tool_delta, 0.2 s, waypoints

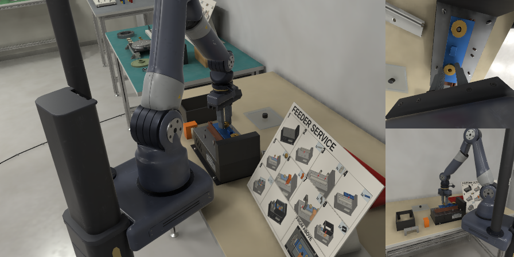R 48 654 1218, 0 100 0, -69 0 -72, 27. Base. Camera 1629, -5 48 88, 100 10 0

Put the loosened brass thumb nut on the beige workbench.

R500500500500500390473 B500499500
